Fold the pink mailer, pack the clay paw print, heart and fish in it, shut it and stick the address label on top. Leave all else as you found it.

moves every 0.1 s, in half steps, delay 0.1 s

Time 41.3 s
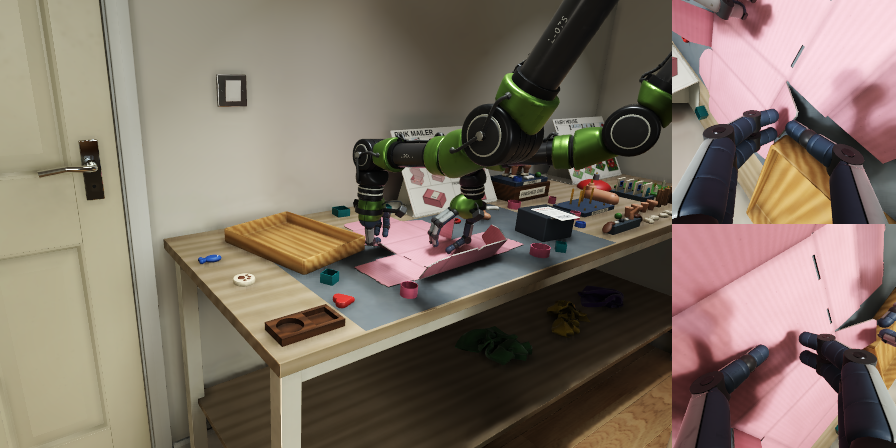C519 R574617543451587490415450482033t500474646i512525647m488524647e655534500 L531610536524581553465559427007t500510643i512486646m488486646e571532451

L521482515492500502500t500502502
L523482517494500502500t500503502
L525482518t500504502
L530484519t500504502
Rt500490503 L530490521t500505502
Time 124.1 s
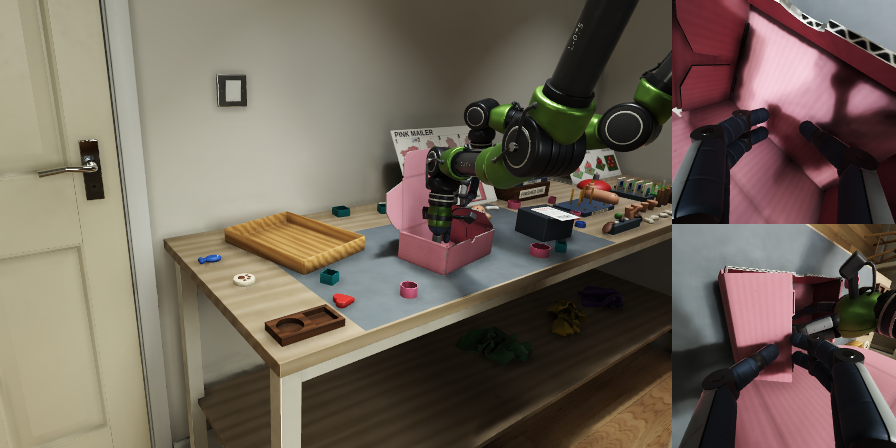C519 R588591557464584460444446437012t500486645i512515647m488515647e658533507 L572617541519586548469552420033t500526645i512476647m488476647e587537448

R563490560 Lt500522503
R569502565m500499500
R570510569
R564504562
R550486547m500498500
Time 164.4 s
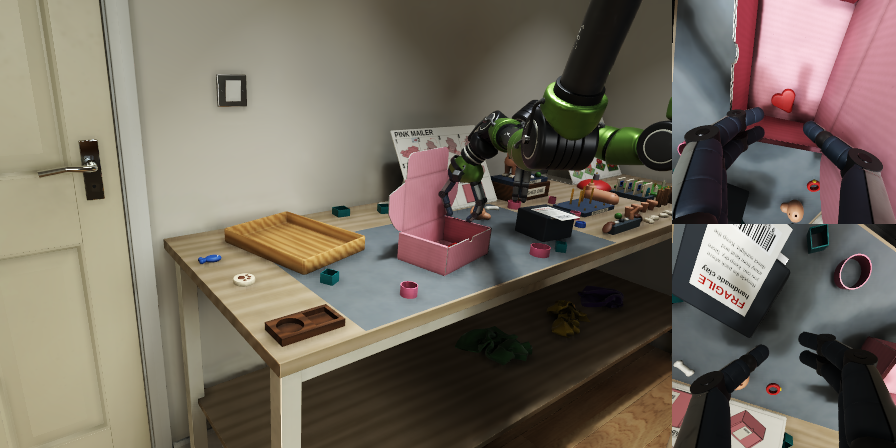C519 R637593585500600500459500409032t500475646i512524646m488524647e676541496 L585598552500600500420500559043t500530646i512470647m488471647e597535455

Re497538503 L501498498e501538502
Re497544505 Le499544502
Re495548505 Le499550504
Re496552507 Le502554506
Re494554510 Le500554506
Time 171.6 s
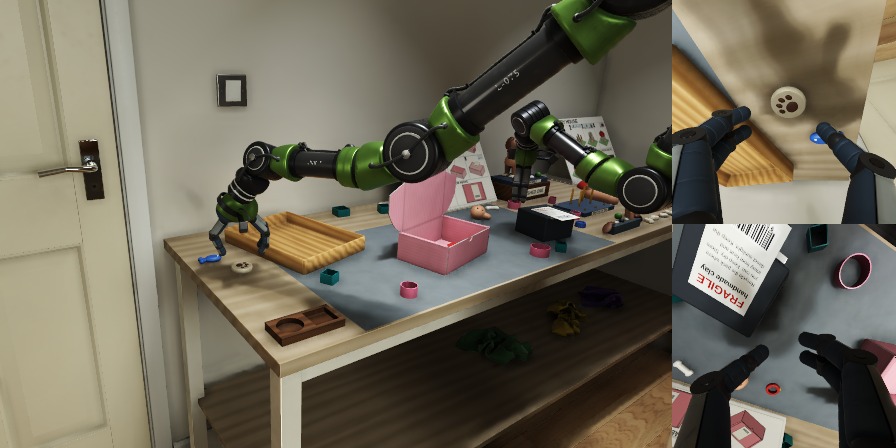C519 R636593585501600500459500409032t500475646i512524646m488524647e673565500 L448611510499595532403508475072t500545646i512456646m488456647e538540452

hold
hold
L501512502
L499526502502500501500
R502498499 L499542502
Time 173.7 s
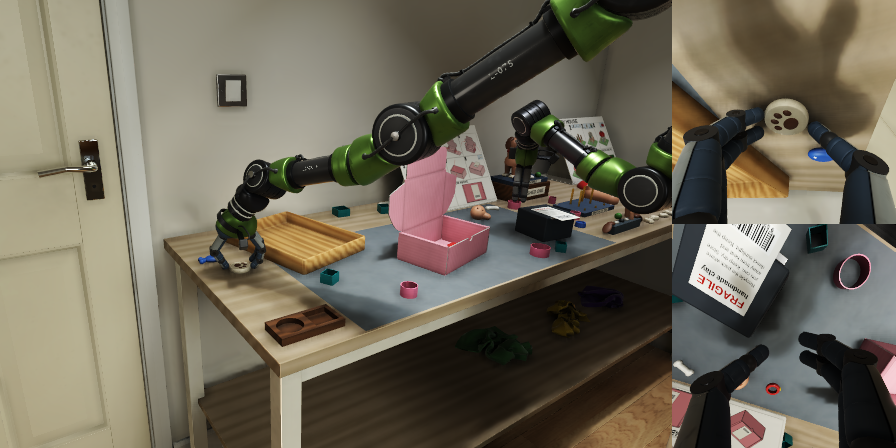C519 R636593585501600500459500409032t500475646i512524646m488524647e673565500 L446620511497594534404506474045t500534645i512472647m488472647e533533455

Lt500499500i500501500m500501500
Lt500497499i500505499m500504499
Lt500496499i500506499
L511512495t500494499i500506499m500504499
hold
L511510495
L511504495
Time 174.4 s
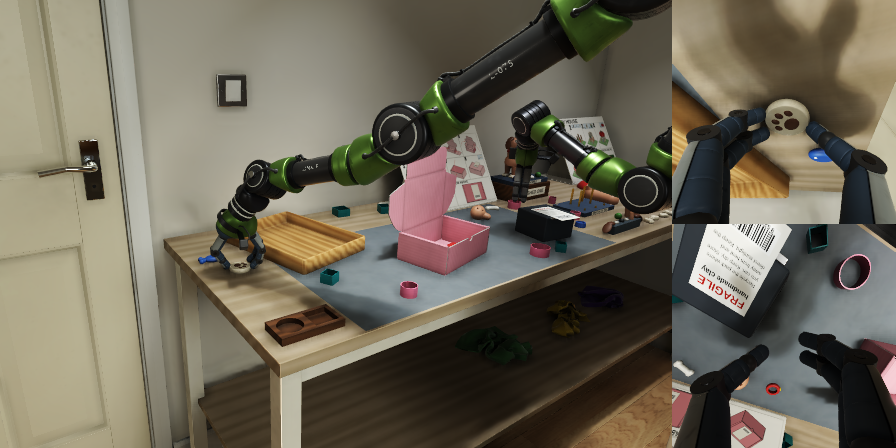C519 R636593585501600500459500409032t500475646i512524646m488524647e673565500 L447620511497594534404507474041t500533645i512472647m488478646e533533455

L511498495
L509490496
L507478496
L505466497
L504458499i500507499m500501500
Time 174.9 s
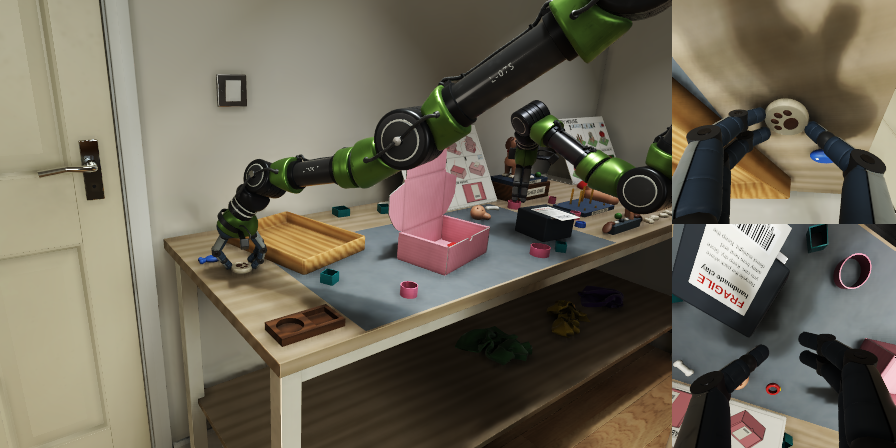C519 R636593585501600500459500409032t500475646i512524646m488524647e673565500 L447619511499594533404508474039t500531645i512472647m488478646e535535454

L506460498t500496499m500503499
L504470499t500495499i500504499m500504499
Lt500497501i500500501m500500501
hold
Lt500502501
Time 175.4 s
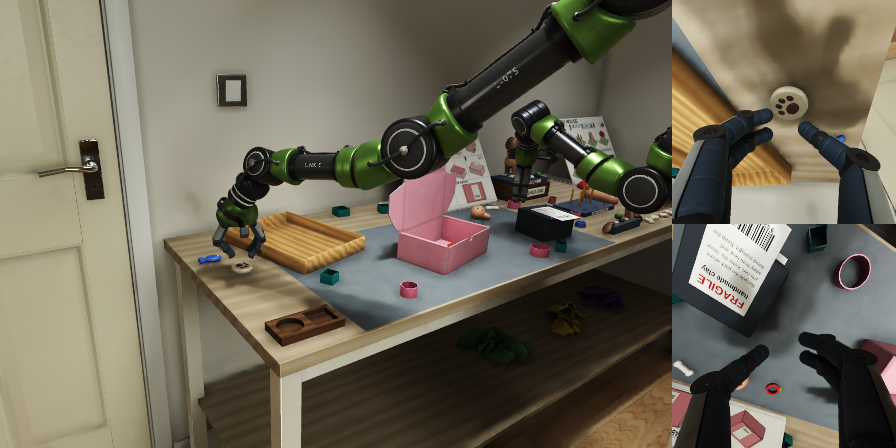C519 R636593585501600500459500409032t500475646i512524646m488524647e673565500 L448613511499594533404508474027t500524644i512479646m488481645e537538452

Lt500498500i500503500m500502500
Lt500500501i500501500m500501500
L502492499t500496499i500503499m500502499
L500490500501500502500t500499500i500499500m500498500
L500490500
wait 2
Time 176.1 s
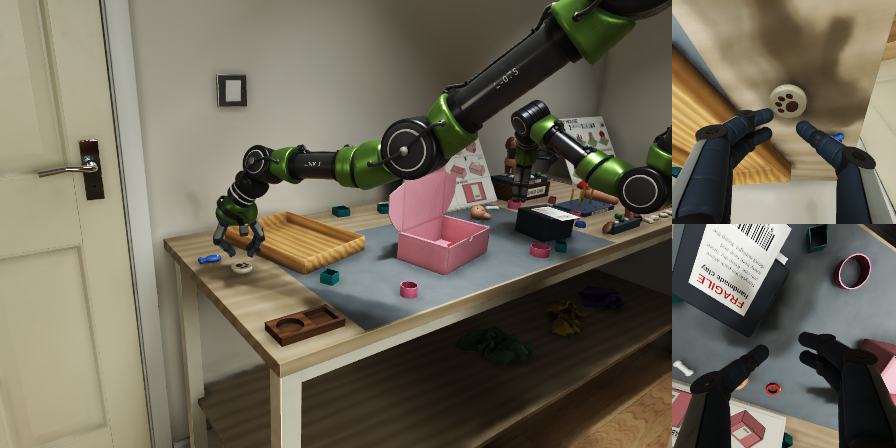C519 R636593585501600500459500409032t500475646i512524646m488524647e673565500 L447612511499594533404508474026t500522645i512480646m488479646e537539452

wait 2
R502498499 L504496499
Re495508505 Le501510502
Re494518510 Le502522499
Re491528513 Le502536499
R502496499e490536515 Le504546499
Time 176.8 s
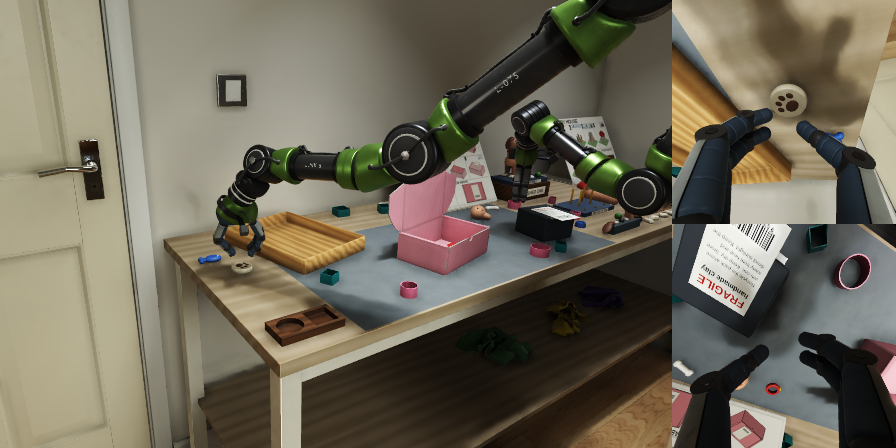C519 R636593585501600500459500409032t500475646i512524646m488524647e673566500 L447612511498594533404508474027t500522645i512479646m488479646e538540452

Re488540518 Le502550499
Re489544520 L501496498e502552499
R502498499e487542520 Le500550500
Re489538520 Le500544500
R502500499e490530515 L502498499e499534502
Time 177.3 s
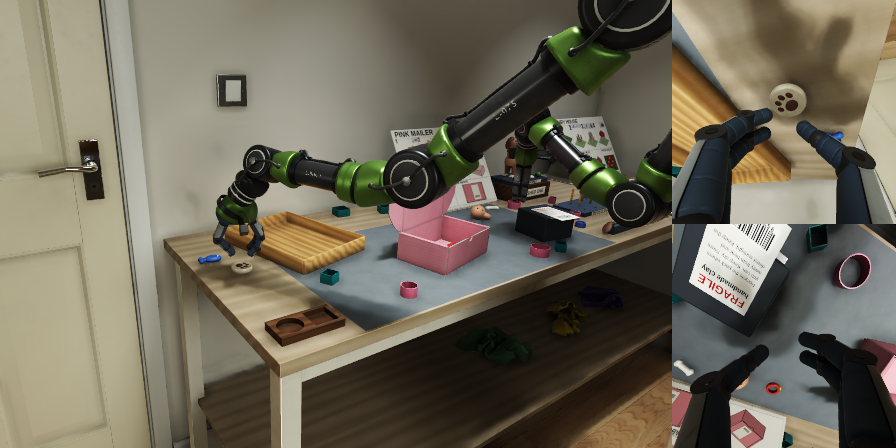C519 R636592585500600500459500409032t500475646i512524646m488524647e671574503 L447612511498594533404508474027t500522645i512479646m488479646e539551451

Re493522512 Le497524503
hold
L504498499
hold
hold
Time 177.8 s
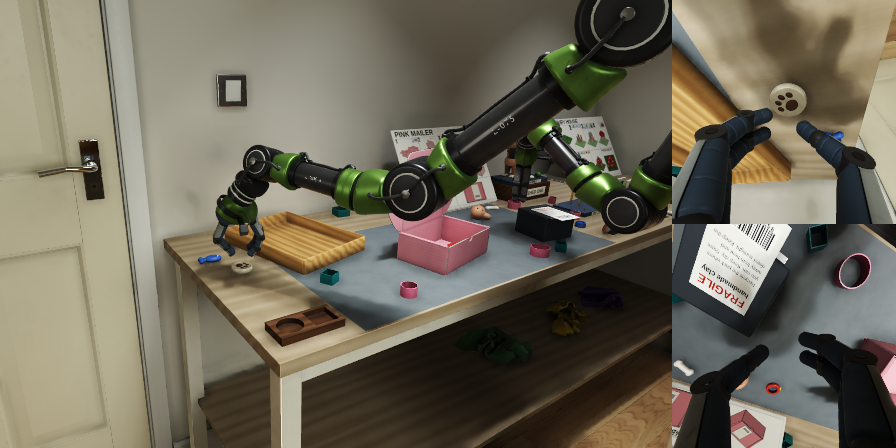C519 R636593585501600500459500409032t500475646i512524646m488524647e670578505 L447612511498594534404508474027t500522645i512479646m488479646e539556451

hold
hold
L502496499486520504500t500509500i500490500m500491500
L501494502473538509500t500517500i500482500m500483500
L501492502462554512500t500521500i500478500m500479500
L502492501459560511500
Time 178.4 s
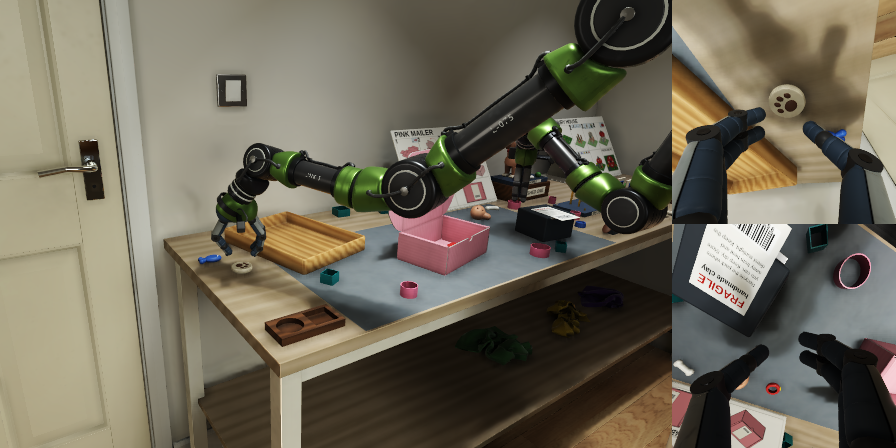C519 R636593585501600500459500409032t500475646i512524646m488524647e670578505 L447612511499597526401504485048t500533645i512468647m488468647e538555452

L502490501459564509500
L502492501462562506500i500497500
L502492501474544503500
hold
hold
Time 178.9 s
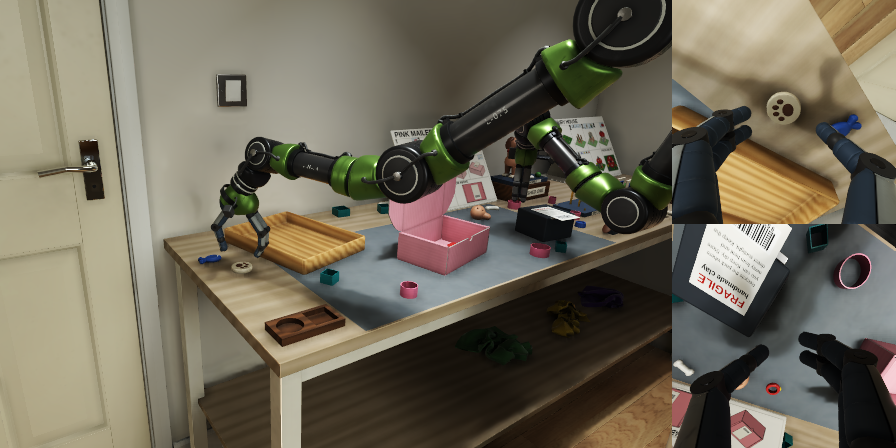C519 R636593585501600500459500409032t500475646i512524646m488524647e670578505 L447611511500600501403500523071t500545645i512456647m488457646e536550457

L501496498498504501500
hold
hold
hold
L503514497
L503528495
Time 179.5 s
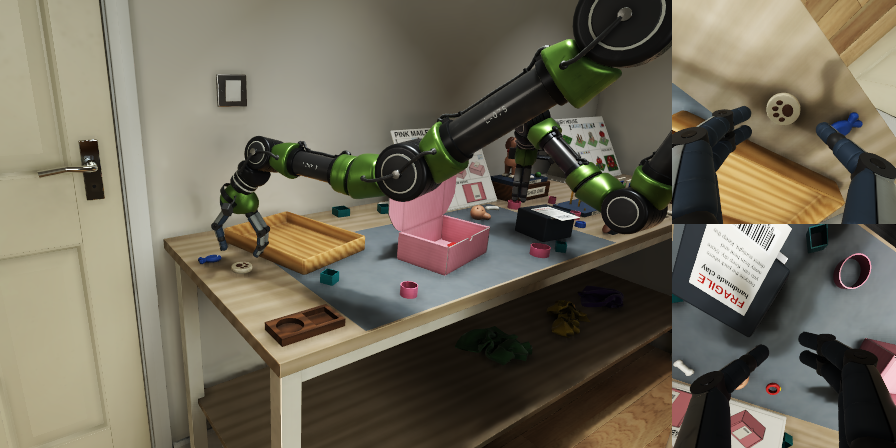C519 R636593585501600500459500409032t500475646i512524646m488524647e670578505 L447610511500600500403500525071t500545645i512456647m488456646e536550457

L503542495
L503546495
L503542497
L503532497
L503518497
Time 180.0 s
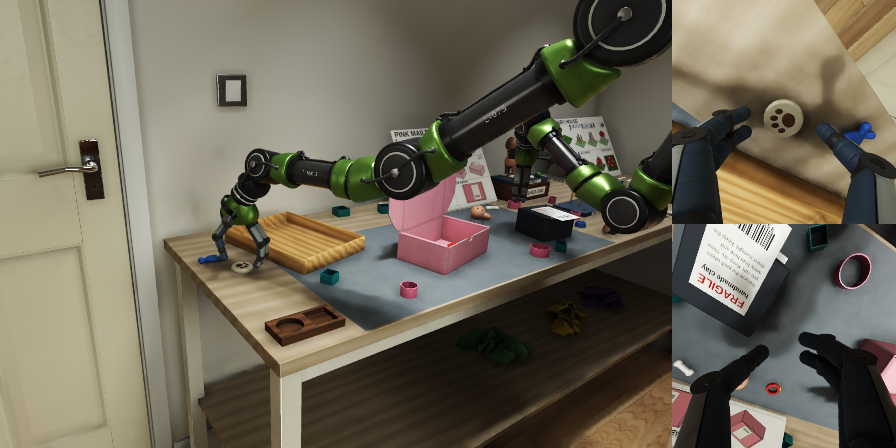C519 R636593585501600500459500409032t500475646i512524646m488524647e670578505 L447618510500600500403500525071t500545645i512456647m488456646e535549457

hold
hold
L502498499
hold
hold
L502496499502498501500t500495500i500504500m500504500
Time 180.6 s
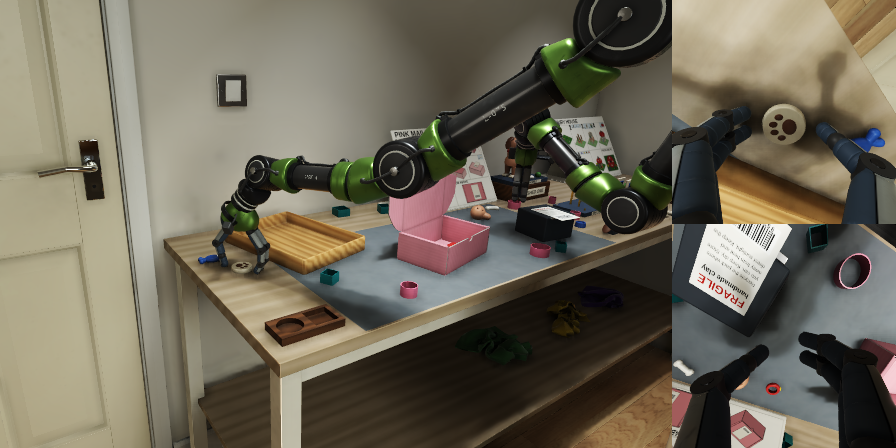C519 R636593585501600500459500409032t500475646i512524646m488524647e670578505 L447621510500600500403500525071t500545645i512456647m488456646e535548458

Lt500487500i500512500m500512500
Li500512500m500512500
Lt500488500i500512500m500512500
Lt500497500i500503500m500503500
Lt500496499i500503499m500503499
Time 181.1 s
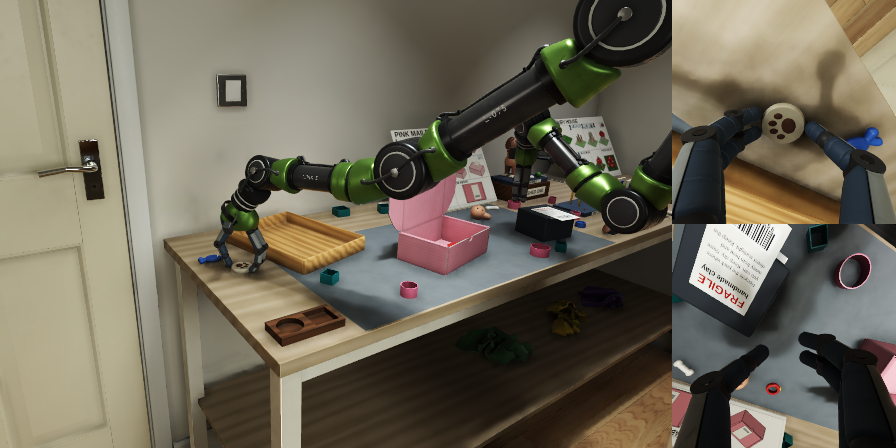C519 R636593585501600500459500409032t500475646i512524646m488524647e670578505 L447620510500600501403499524045t500531645i512469647m488469647e535549457

Lt500493499i500505499m500505499
Lt500491498i500507499m500507499
L504496499
L504494499t500492499i500507499m500507499
L504490499
L503482497i500508499
L503476497t500492498m500507499
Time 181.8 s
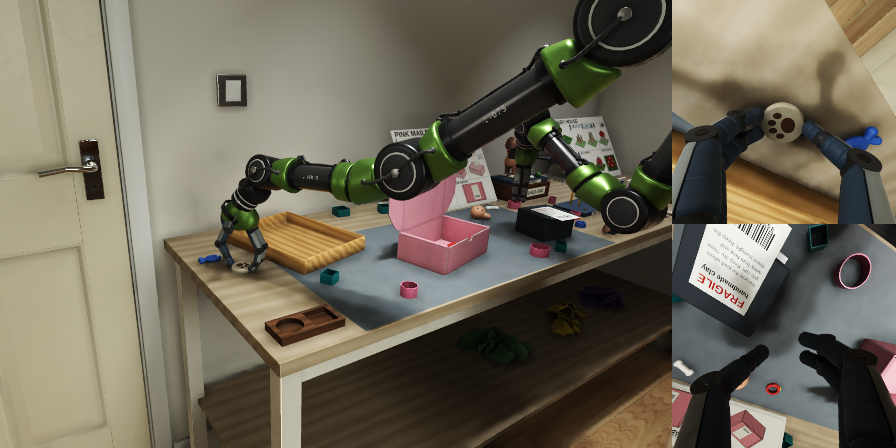C519 R636593585501600500459500409032t500475646i512524646m488524647e670578505 L447620510500600501403499525041t500528645i512470647m488471646e535549457

L503468497
L502460499
L502454499
L502452499
L504464499
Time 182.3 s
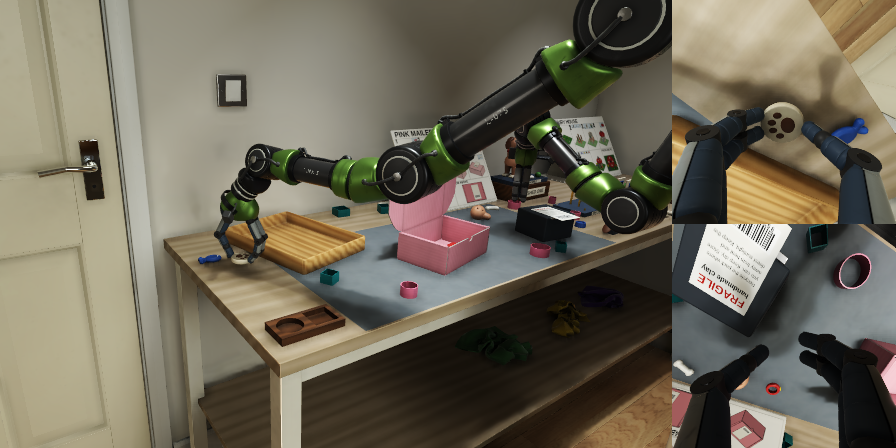C519 R636593585501600500459500409032t500475646i512524646m488524647e670578505 L447613510500600501403499524040t500528645i512471647m488471646e536550457

hold
hold
hold
L501496498
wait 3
L502458499
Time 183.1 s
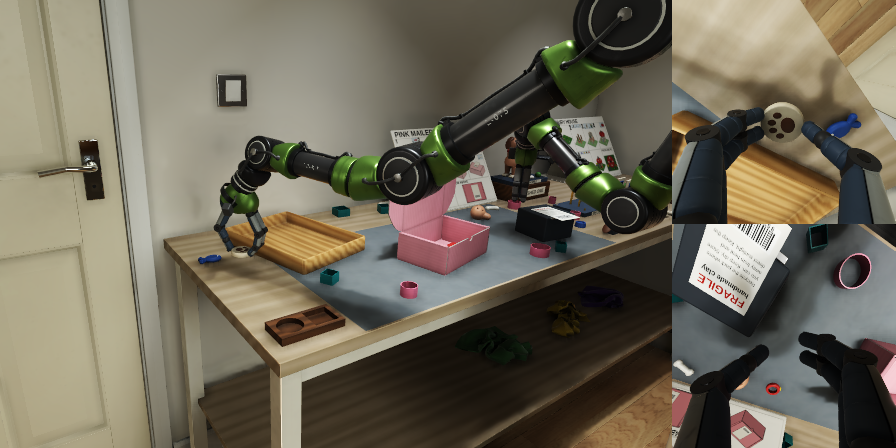C519 R636593585501600500459500409032t500475646i512524646m488524647e670578505 L447610510500600501403500524040t500528645i512471647m488471646e536551456

L502418499
L502384499
L504374499
L503370497
L503370497
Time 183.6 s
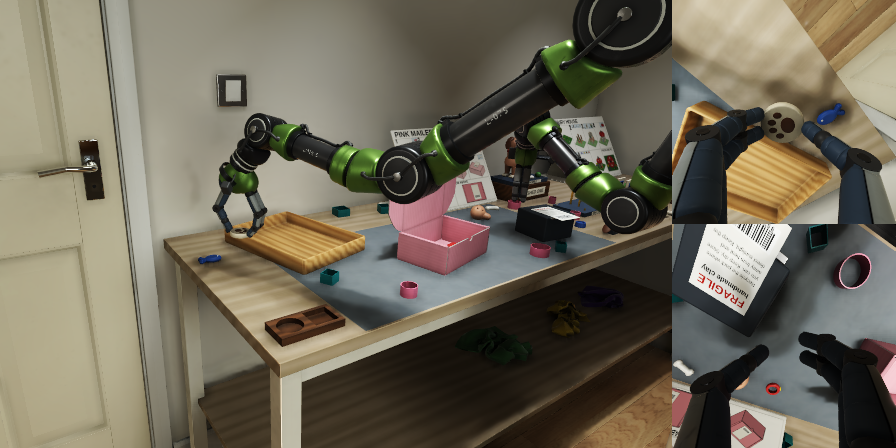C519 R636593585501600500459500409032t500475646i512524646m488524647e670578505 L447596510499600501403499524040t500528645i512471647m488471646e536550457

L503370497
L510376499
L547408506500502500500
L591448515
L627480520499504498500
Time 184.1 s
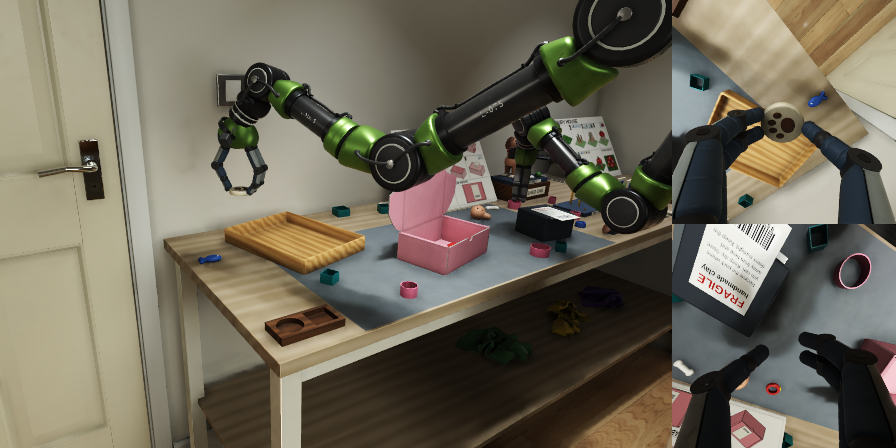C519 R636593585501600500459500409032t500475646i512524646m488524647e670578505 L449571510499600501403499525040t500528645i512471647m488471646e533546459

L643494525
L647498525
L647500525498502499500
L647500525498504501500
L647500525
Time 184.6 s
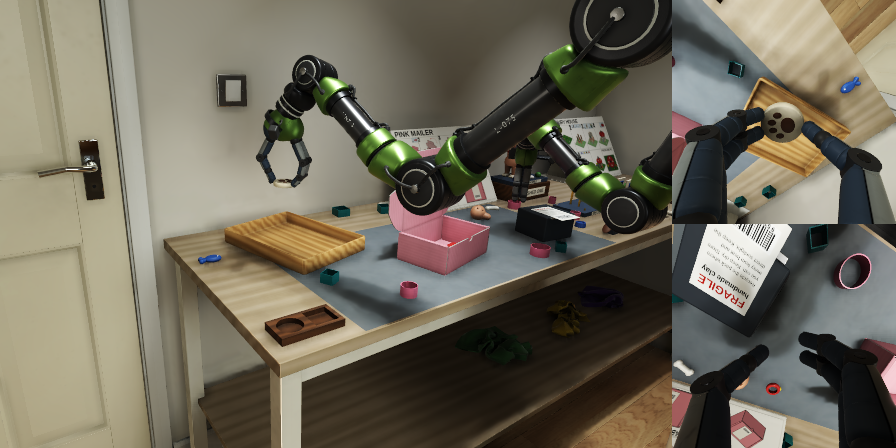C519 R636593585501600500459500409032t500475646i512524646m488524647e670578505 L475569515499600501404499526040t500528645i512471647m488471646e547558460

L647500525500504500500
L647500524
L647500524499504498500
L647500524
L647500524499504498500
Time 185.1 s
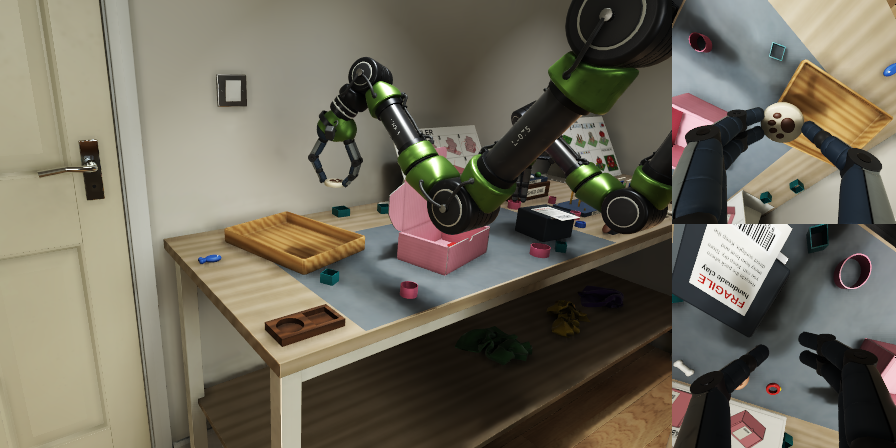C519 R636593585501600500459500409032t500475646i512524646m488524647e670578505 L504569520499600501404499529040t500528645i512471647m488471646e563566460

L645500524
L645498524499504498500
L645498524
L645498524502504499500
L645500524502502501500
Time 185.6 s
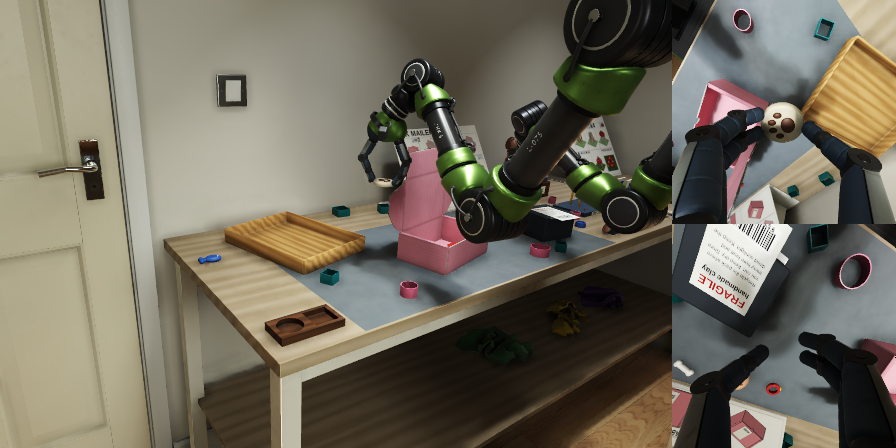C519 R636593585501600500459500409032t500475646i512524646m488524647e670578505 L533569526499600501405499531040t500528645i512471647m488471646e576571460

L647500524505502505500
L638506522508502508500
L601536515503502503500
L556572508497502497500
L519600501494502491500
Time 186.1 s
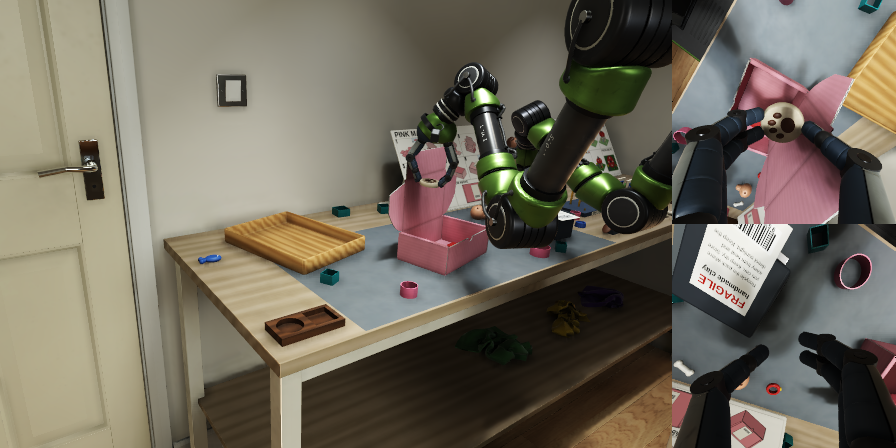C519 R637593585501600500459500409032t500475646i512524646m488524647e670578505 L560571531496600504406495532040t500528645i512471647m488471646e589573459

L504614499
R499498496 L499618498497500495500
L501612498
L501580498
L501546498
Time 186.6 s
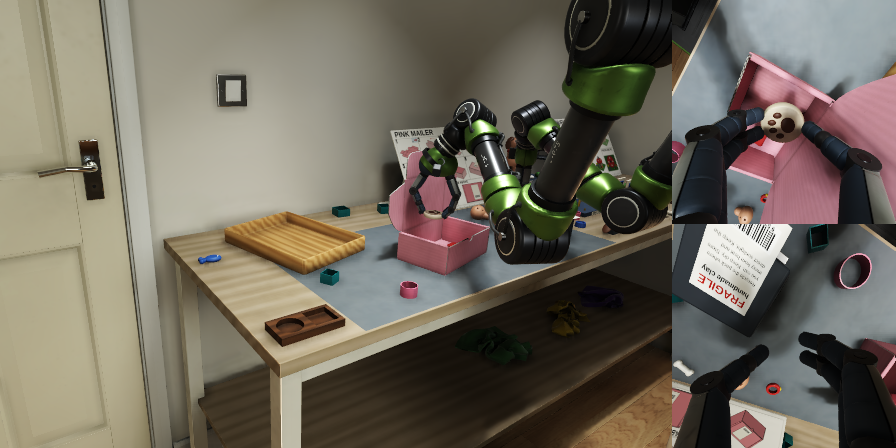C519 R636593585501600500459500409032t500475646i512524646m488524647e670578505 L563592531500600500406500533040t500528645i512471647m488471646e591577450

hold
hold
hold
hold
hold
hold
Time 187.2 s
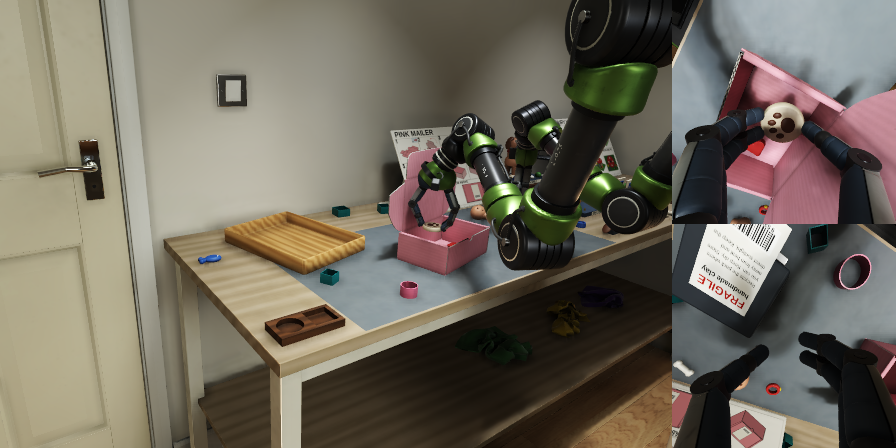C519 R636593585501600500459500409032t500475646i512524646m488524647e670579505 L563598531500600500406500533040t500528645i512471647m488471646e591578447

L499498496
hold
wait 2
L499512496500496500500
L497528497500494500500
L497552497500494500500
